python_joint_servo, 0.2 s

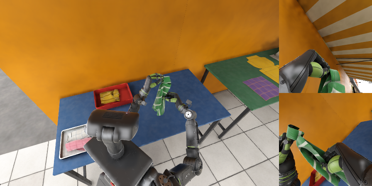R joints 51 17 -38 86 96 -46 42, 538 78 1163, -35 93 -9, 94 35 0, 11, tips 15 34 124, 21 60 125, 4 60 125, -12 60 121, -28 60 109. L joints 26 -1 -5 120 31 -11 9, 532 117 1324, 81 -54 22, -4 -43 -90, 0, tips 13 -39 125, 21 -46 124, 4 -49 126, -13 -47 122, -27 -49 109. Torso joints 471. Base. Camera -55 -211 1909, 50 45 -74, 66 -75 -2
right.servo_j([0.891, 0.294, -0.659, 1.493, 1.676, -0.795, 0.732])
right.gripper.move(0.011)
right.move_thumb(0.015, 0.034, 0.124)
right.move_index(0.021, 0.060, 0.125)
right.move_middle(0.004, 0.060, 0.125)
right.move_ring(-0.012, 0.060, 0.121)
right.move_little(-0.028, 0.060, 0.109)
left.servo_j([0.450, -0.025, -0.091, 2.098, 0.537, -0.194, 0.164])
left.gripper.move(0.000)
left.move_thumb(0.013, -0.039, 0.125)
left.move_index(0.021, -0.046, 0.124)
left.move_middle(0.004, -0.049, 0.126)
left.move_ring(-0.013, -0.047, 0.122)
left.move_little(-0.027, -0.049, 0.109)
torso.move(0.471)
base.move(0.000, 0.000, 0.000)

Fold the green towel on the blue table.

right.servo_j([0.888, 0.295, -0.663, 1.504, 1.667, -0.789, 0.743])
right.gripper.move(0.004)
right.move_thumb(0.015, 0.037, 0.124)
right.move_index(0.021, 0.055, 0.125)
right.move_middle(0.004, 0.055, 0.125)
right.move_ring(-0.012, 0.057, 0.121)
right.move_little(-0.028, 0.054, 0.109)
left.servo_j([0.450, -0.026, -0.091, 2.098, 0.537, -0.193, 0.164])
left.move_thumb(0.019, -0.070, 0.111)
left.move_index(0.019, -0.032, 0.117)
left.move_middle(0.005, -0.039, 0.121)
left.move_ring(-0.013, -0.048, 0.122)
left.move_little(-0.027, -0.050, 0.109)
